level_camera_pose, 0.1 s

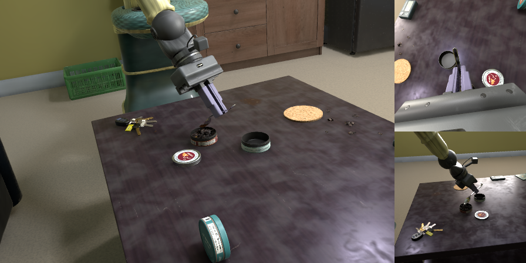R 14 325 765, 44 79 -43, -70 0 -72, 6. Camera 419, -5 44 90, 99 11 0
R503581441544579457430500428006

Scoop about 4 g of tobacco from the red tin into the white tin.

R503579442558560445431500428000
